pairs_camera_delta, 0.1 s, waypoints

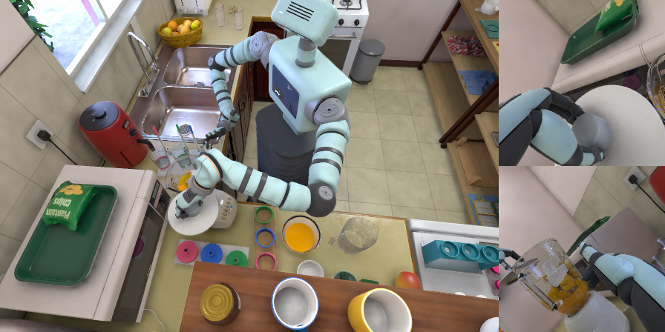R -132 -84 1131, 30 76 -57, -95 19 -24, 0, tips 54 80 67, 19 68 88, 4 70 93. L -173 128 804, 4 51 86, 84 -48 25, 38, tips 13 -15 104, 17 -66 105, 2 -64 105. Base. Camera 2026, -5 -52 -85

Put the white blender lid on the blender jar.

R: rotation rx=+0.0 ry=+0.3 rz=-0.2 index index_x=+0 index_y=+1 index_z=+0 middle middle_x=+0 middle_y=+0 middle_z=+0 | L: position x=-32 y=-81 z=+16 rotation rx=+0.6 ry=+4.7 rz=+8.1 grip=-15 thumb thumb_x=+3 thumb_y=-34 thumb_z=-12 index index_x=+0 index_y=+25 index_z=-7 middle middle_x=+1 middle_y=+12 middle_z=-4 | base forward=+0 left=+0 turn_left=+0.0
